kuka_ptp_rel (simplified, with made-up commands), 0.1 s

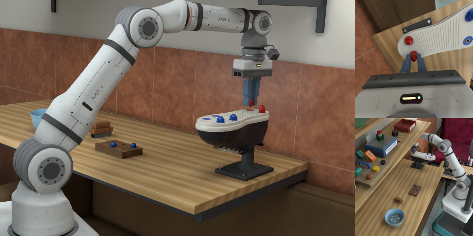R joints -1 32 61 0 87 -92, 675 8 201, -1 0 -100, -100 -5 1, 16. Torso joints 321. Base. Camera -330 -1206 478, 52 83 -21, 85 -52 4

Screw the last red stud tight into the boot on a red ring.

PTP_REL {A1 0.10, A2 -0.10, A3 0.20, A4 0.20, A5 -0.04, A6 -0.47}
GRIP(0.1)
